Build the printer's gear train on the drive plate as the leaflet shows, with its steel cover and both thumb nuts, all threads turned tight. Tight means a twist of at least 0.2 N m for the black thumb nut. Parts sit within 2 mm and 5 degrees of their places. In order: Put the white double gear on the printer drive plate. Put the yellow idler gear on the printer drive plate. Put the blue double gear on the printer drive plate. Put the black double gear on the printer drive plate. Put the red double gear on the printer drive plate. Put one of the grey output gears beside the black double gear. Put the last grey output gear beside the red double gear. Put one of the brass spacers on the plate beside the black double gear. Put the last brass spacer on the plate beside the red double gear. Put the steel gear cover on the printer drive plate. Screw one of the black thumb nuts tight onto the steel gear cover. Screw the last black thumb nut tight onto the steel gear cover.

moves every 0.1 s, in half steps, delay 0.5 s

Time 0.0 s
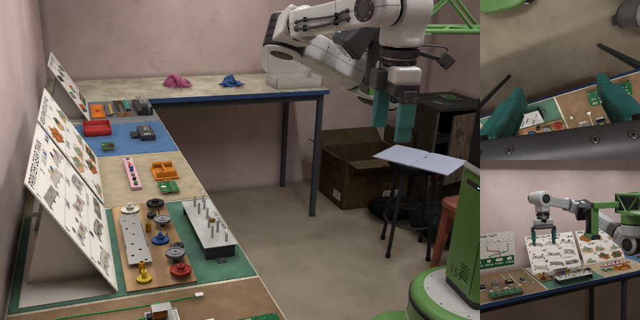C519 R573570489500600500515500401094e527532555

hold
R500494500
R500480500e500482500
R502462500e500464500
R502450500e500452500
R500450500e502452500
R500452500e502454500
R500462500e498462500
R500478500e496474500
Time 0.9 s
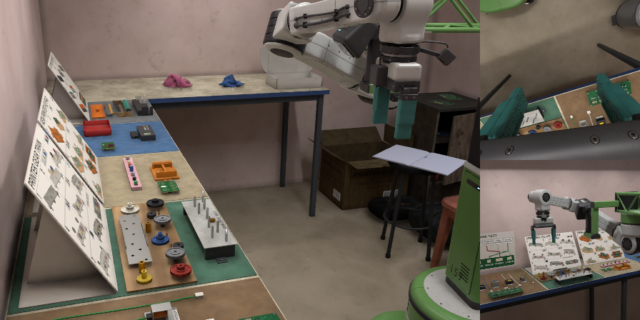C519 R573566489500600500515500401094e527528555

hold
hold
hold
hold
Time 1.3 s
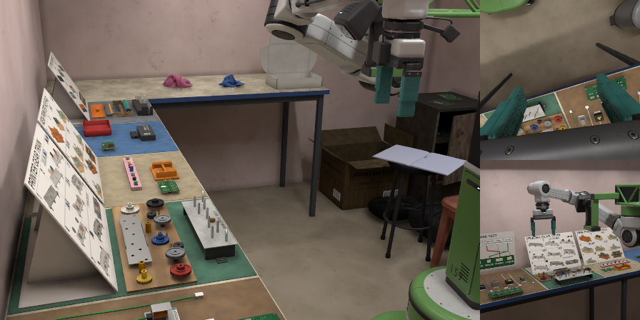C519 R573557489500600500515500401094e527520555

hold
B501500500
B505503500
B512507500
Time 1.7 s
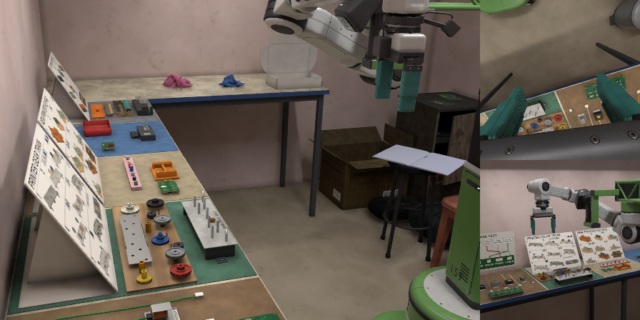C519 R573556489500600500515500401094e527517555

B520510500
B526512500
B530515500
B533517500
R500500500 B534517500
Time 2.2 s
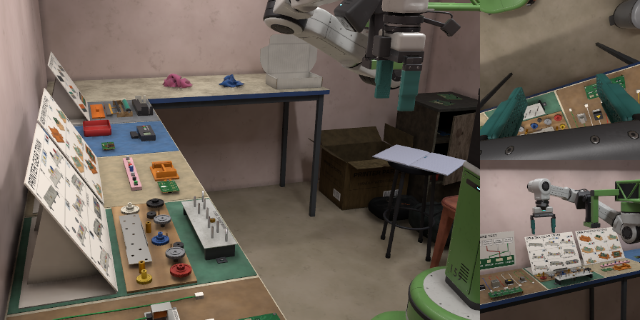C519 R572555489500600500515500401094e526517554

B533517500
B531516500
B527514500
B520510500
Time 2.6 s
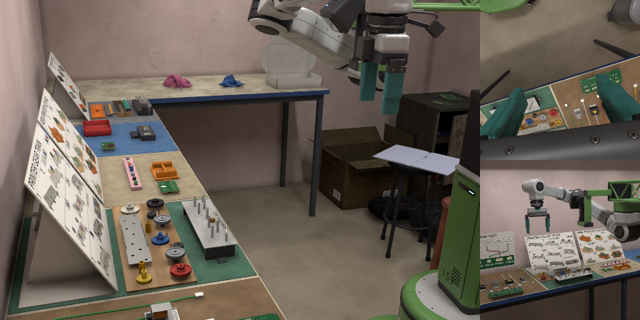C519 R560556480500600500515500401094e513517545

B513507500
hold
hold
hold
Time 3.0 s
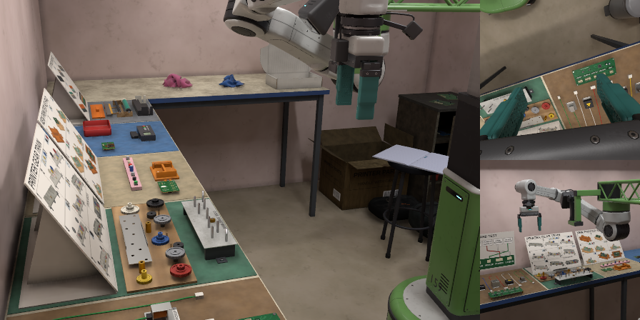C519 R548556471500600500515500401094e501517536

hold
hold
hold
R488510515500500500460
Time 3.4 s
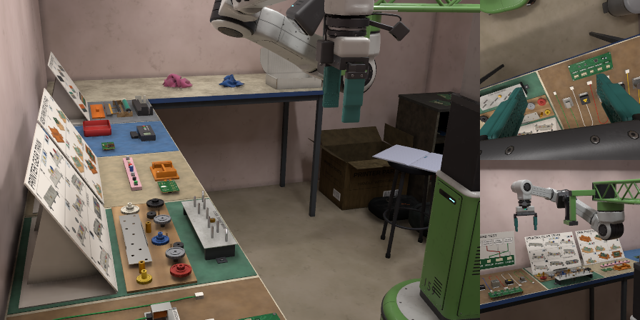C519 R543556468500600500515500401094e498517534

R476524529500498500460
R460540549500498500460
R450550562500496500500
R441556569500496500500
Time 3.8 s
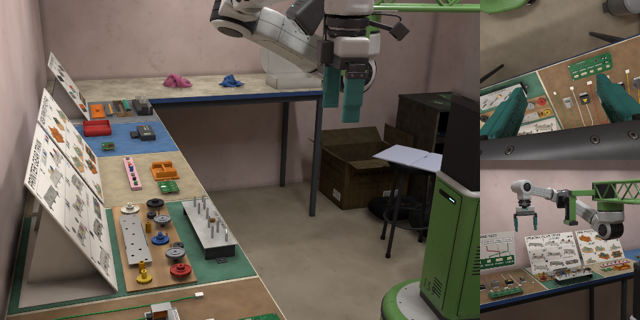C519 R543556468500600500515500401094e498517534

R443556570502496500460
R443556572502496500460
R443556572500496500460
R441556571500496500464
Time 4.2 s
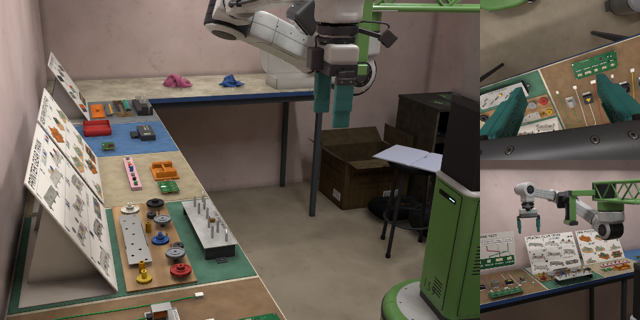C519 R537562475500600500516500401091e490522544

R443556570502496500500
R443558570502496500500
R443558572500496500500
R441556571500496500500
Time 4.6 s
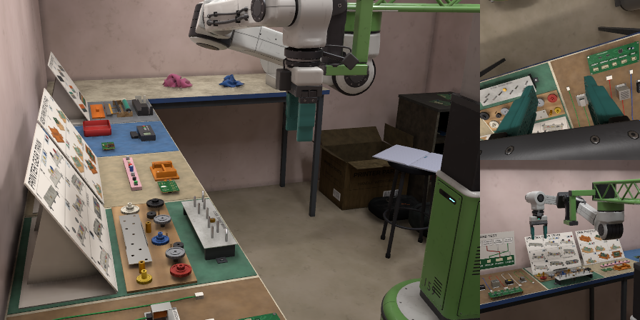C519 R525574490500600500519500402055e481531562

R443556570500496500500
R443556570502496500500
R443556572502496500500
R441556571500496500500
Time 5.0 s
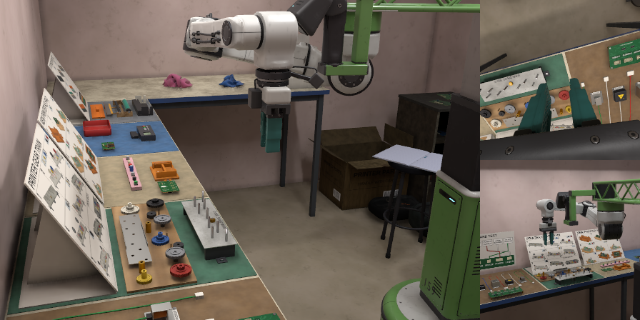C519 R514585503500600500522500402024e478538576

R443558570500496500500
R443556568500496500500
R446554566500496502500
R450548562
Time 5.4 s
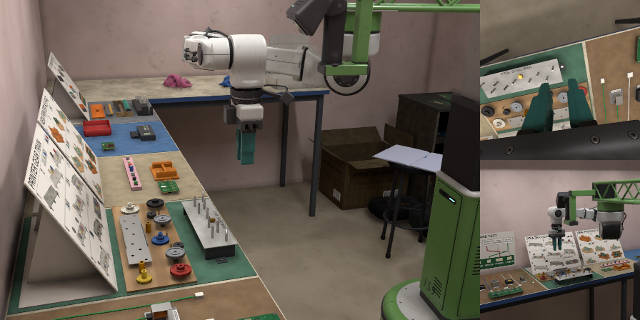C519 R500599520500600500525500403023e479550602

R455542555500498500500
R460536547
R467530542
R474526535
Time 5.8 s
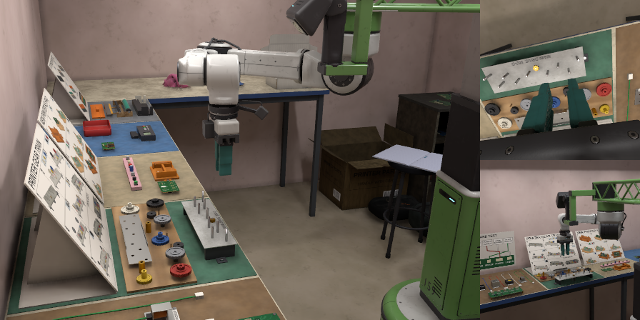C519 R488611534500600500528499404023e485558619

R477520527
R486514516
R495508505
R500504500
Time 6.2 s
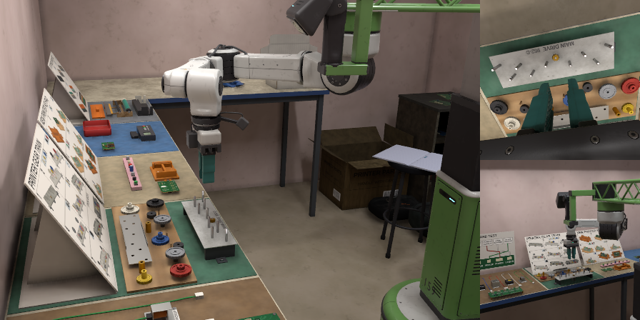C519 R480619545500600499529499404023e489561627

hold
hold
hold
hold
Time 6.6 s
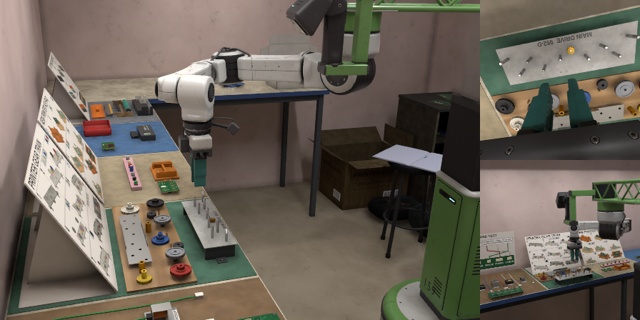C519 R475623551500600499529499404023e492563632

hold
R500498500
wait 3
R483498508
R464498518
R440498533e509504511
R422500543
R414500548
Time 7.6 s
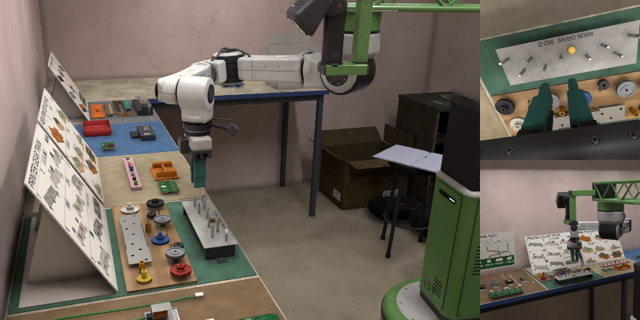C519 R475624551500600500529500404023e492563632

R412500548
R409500549
R409500549
R412502548
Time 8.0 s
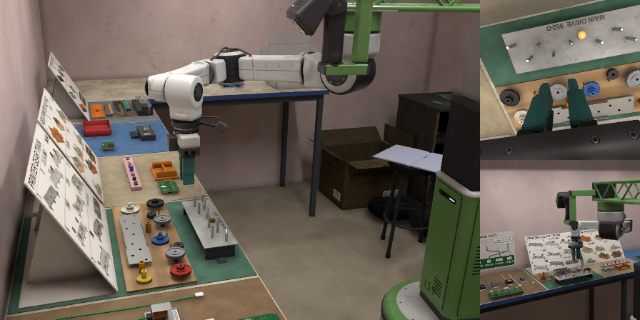C519 R463624557500600500529499404023e494564634

R414508544
R429528536
R448548526
R470560516
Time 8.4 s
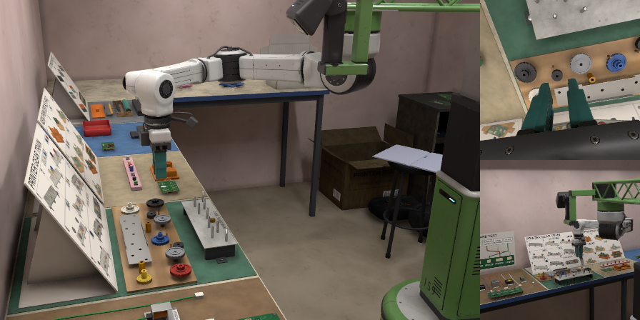C519 R444624567501600499529499404023e493562633

R485562508
R494554503
R498542502
R500524500
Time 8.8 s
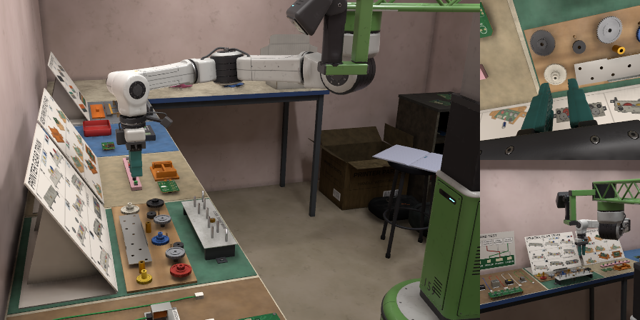C519 R429630575501600499529499404023e491565629

hold
hold
hold
R500514500
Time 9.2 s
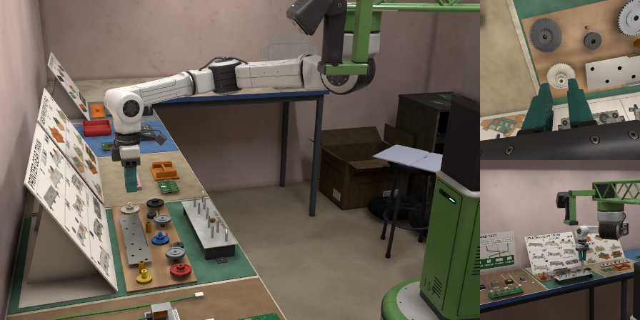C519 R427641576500600500529500404023e491570627

R500530500
R500536500
R500528500
R502516500
hold
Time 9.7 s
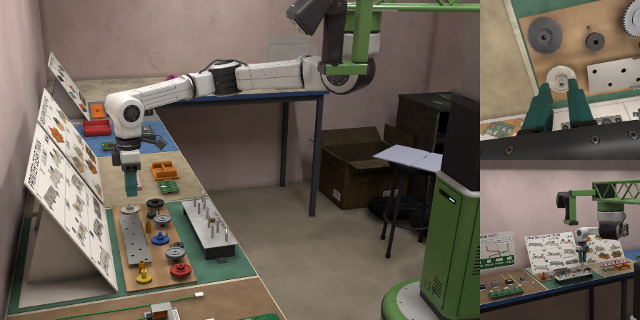C519 R427642576500600500529500404023e491571627

hold
R500500500500500500477
hold
hold
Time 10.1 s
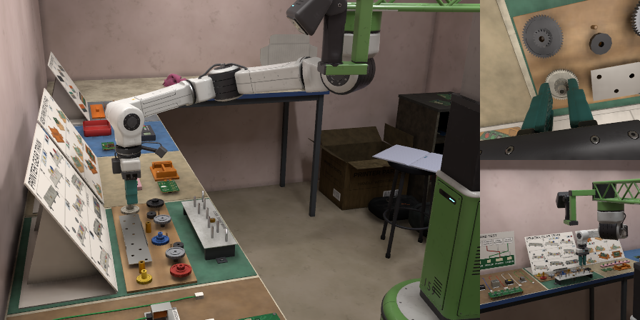C519 R427649576500600500529500404023e491575626

hold
hold
hold
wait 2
R500480500
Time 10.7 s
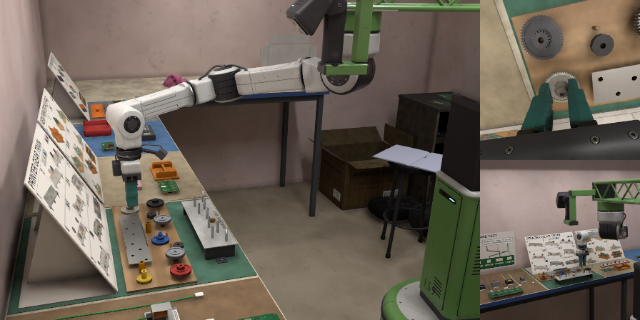C519 R427649576500600500529500404020e491575626

R500460500e499486506
R502444498
R506440497
R517434490
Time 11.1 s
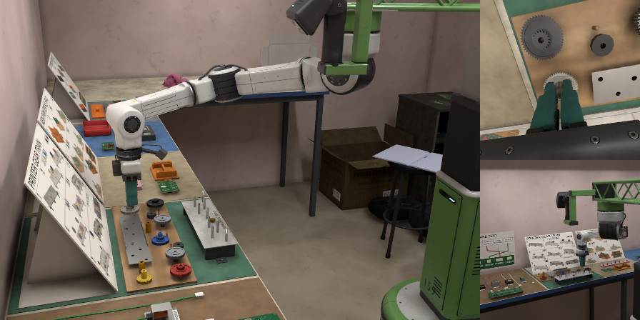C519 R427649576500600500529500404010e491575626

R535438478
R559458461
R579482447500498500500
R590496442
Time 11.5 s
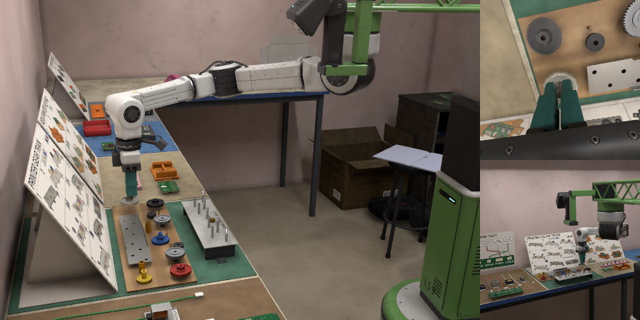C519 R427639576500600500529500404010e491570628

R592498441
R594500441500500498500e499508496
R594502439e495516489
R592500439
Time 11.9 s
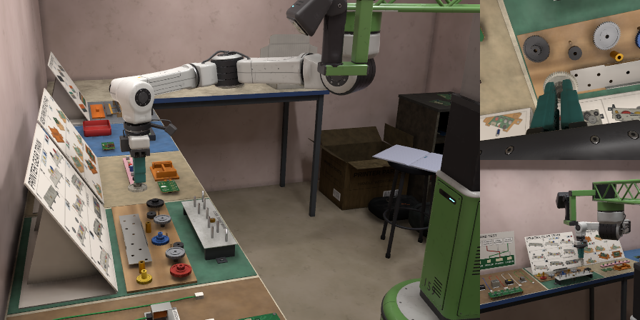C519 R436630570499600500529500404010e492565631

R592500441
R590500442
R585502444
R570508454
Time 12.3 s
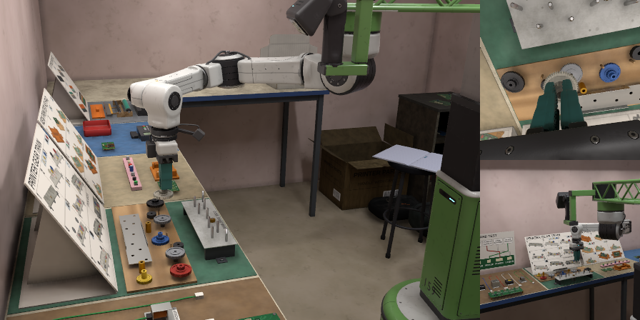C519 R458630556499600500530500405010e492567631

R550514468
R526516483
R509516493
R502514498
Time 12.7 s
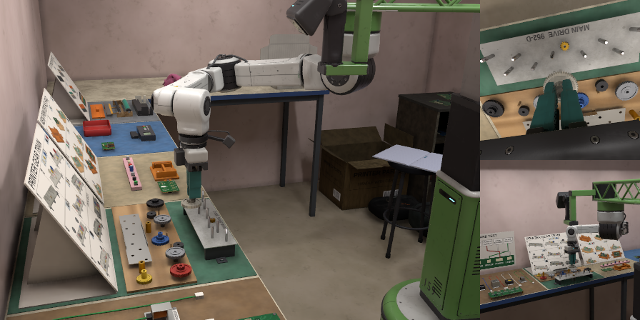C519 R477630544500600500530500405010e489568625

R500512500
hold
hold
R500502500
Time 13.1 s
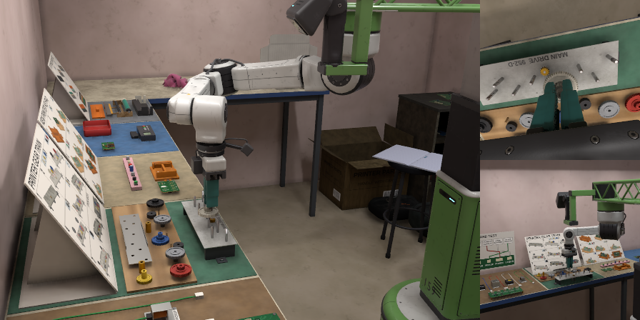C519 R484634539500600500530500405010e488570622

R500494500
hold
hold
R500500500
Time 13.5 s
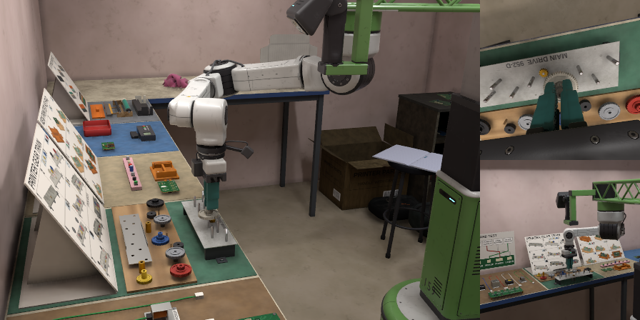C519 R484634539500600500530500405010e488571622

R500502500
R500508500
R500510500
R502508500
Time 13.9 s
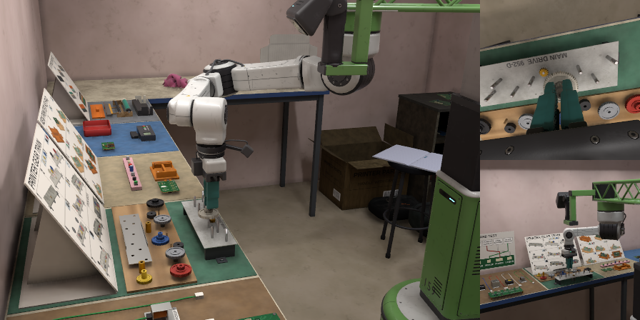C519 R484634539500600500530500405010e487570622

hold
hold
R502500500
R502494500
R500494500e500504498
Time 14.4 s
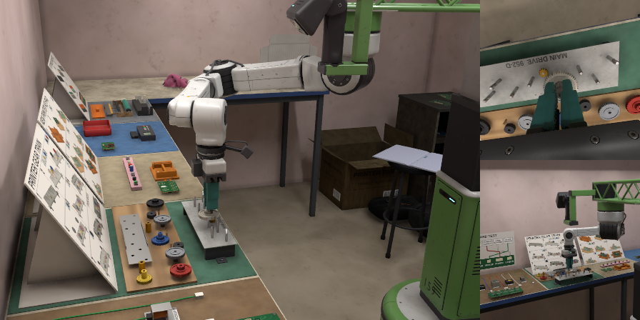C519 R484634539500600500530500405010e488571622

R498496500
R498500500
R500502500
R500508500
R500510500
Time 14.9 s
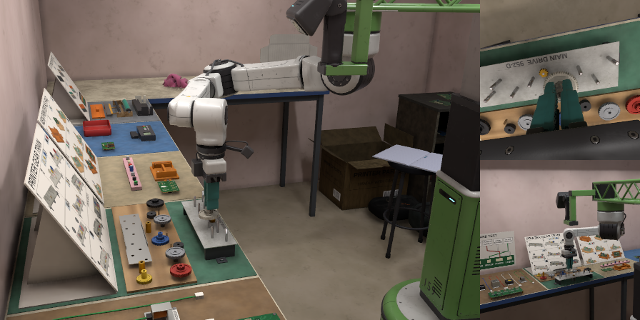C519 R484634539500600500530500405010e488571622

R500508500
hold
hold
R502500500
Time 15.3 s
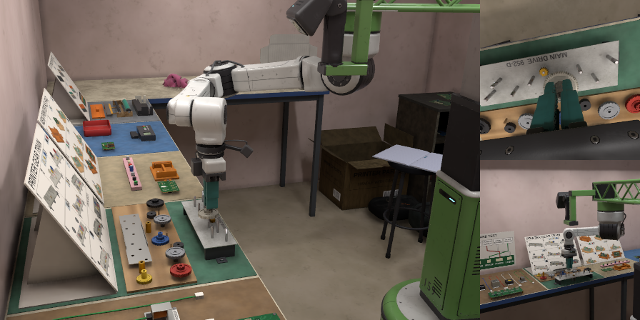C519 R484634539500600500530500405010e488571622

R502494500
R504494500
R504496500
hold
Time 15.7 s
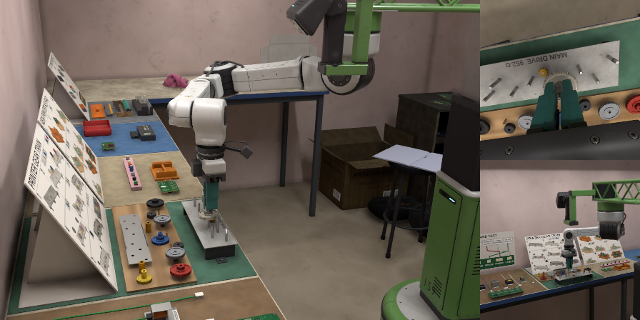C519 R483634539500600500530500405010e488571622

R502502500
R500508500
R500510500
R500508500
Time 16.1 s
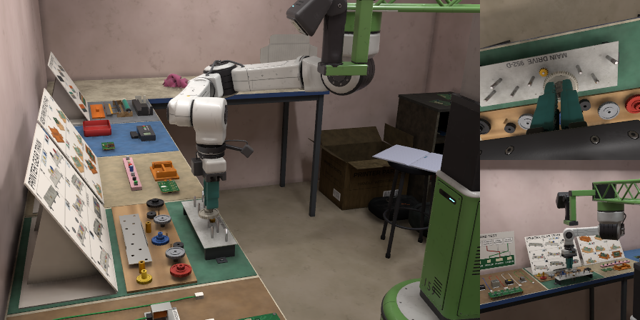C519 R484634539500600500530500405010e488571622

hold
hold
R500500500
R500494500
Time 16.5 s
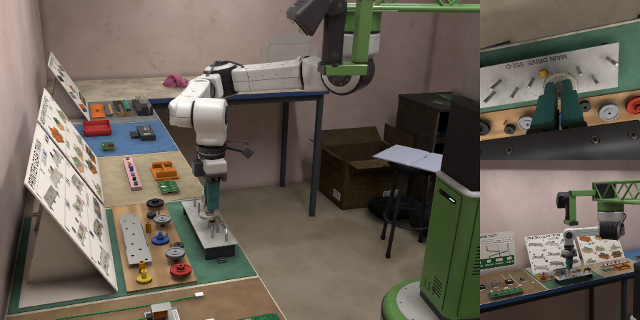C519 R484634539500600500530500405010e488571622

R498494502
hold
R498500502
R500502500
R500508500
R500510500
R500508500
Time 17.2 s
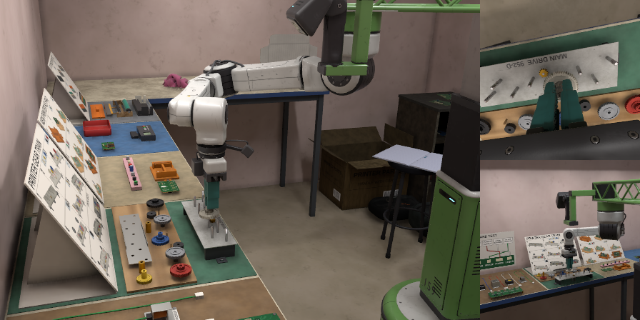C519 R484634539500600500530500405010e488571622

hold
hold
R500500500
R500494500
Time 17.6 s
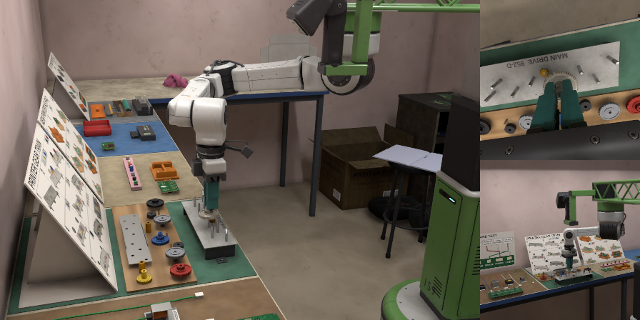C519 R484634539500600500530500405010e488571622

R502494498
R502496496
hold
R500502500
R500508500
R500510500
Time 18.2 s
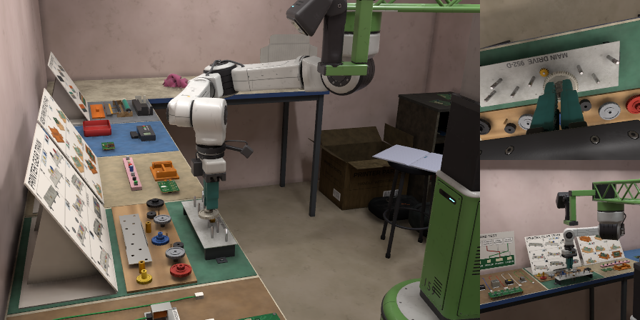C519 R484634539500600500530500405010e488571622

R500506500
hold
hold
R502512500
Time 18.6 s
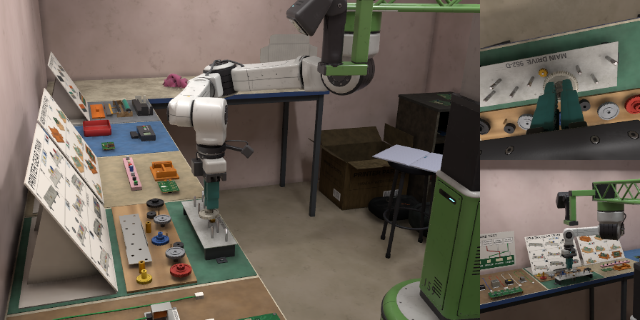C519 R484634539500600500530500405010e487571621

R502526500
R500532500
R500528500500500500510e504522499
R500518500500500500507
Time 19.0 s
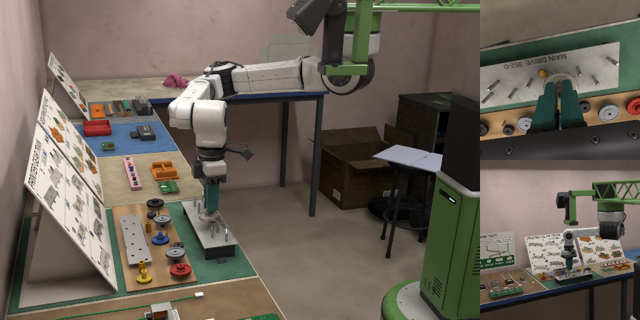C519 R484635539500600500530500405010e488571621

hold
R500500500
hold
hold
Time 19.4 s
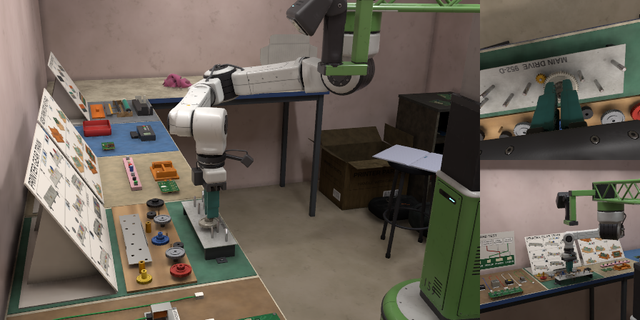C519 R484641539500600500530500405010e488575621

hold
hold
R500482500
R499468496
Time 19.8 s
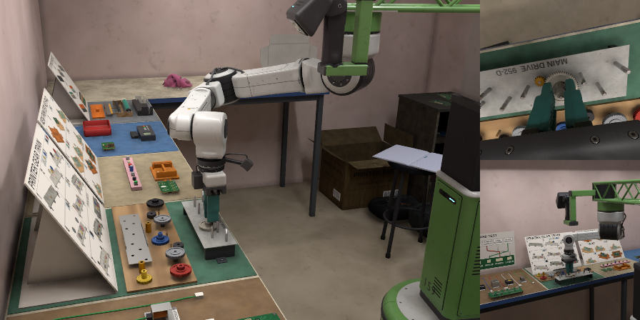C519 R484642539500600500530500405017e488576621

R487464478
R473472458500500500506
R459484437
R449494423
R446500417
R444498415
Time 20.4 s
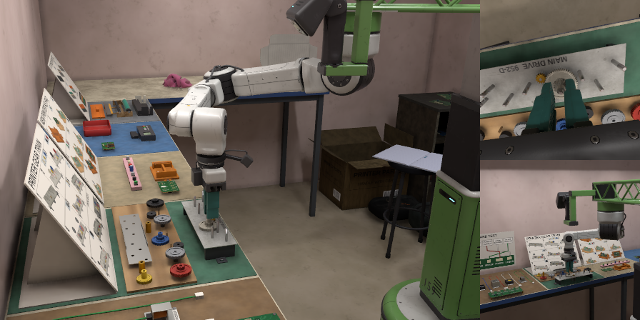C519 R483638538500600500530500405017e487573619

R444498415
R444500415e487502410
R444500415e491502406
R446502417e495498407
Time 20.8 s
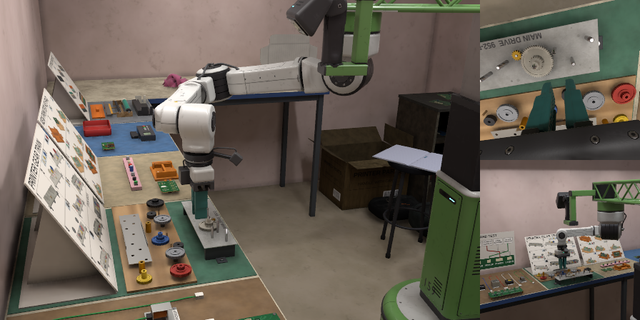C519 R474635524501600500530500405023e481571604

R451512423e501502413
R458522434
R473532458
R486534482
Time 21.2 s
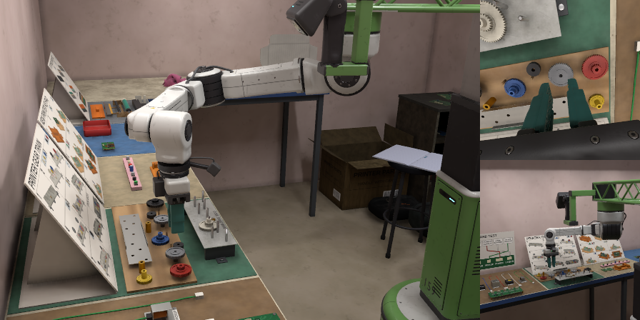C519 R464635509501600500530500405023e478571589

R495524495
hold
hold
R500500502
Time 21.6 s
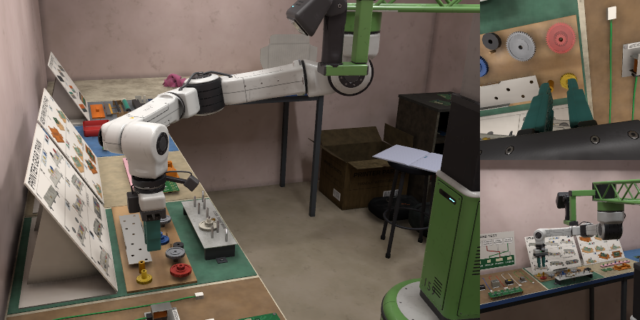C519 R453638491501600500530500405023e478572568

hold
hold
R500516502
R500530502
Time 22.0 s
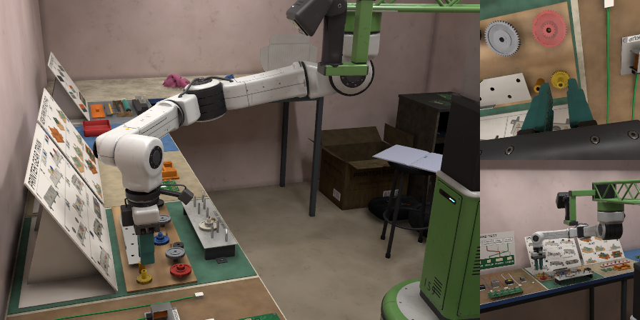C519 R452642490500600500530500405023e479573567

R500536502
R500528500
R500518500
hold
hold
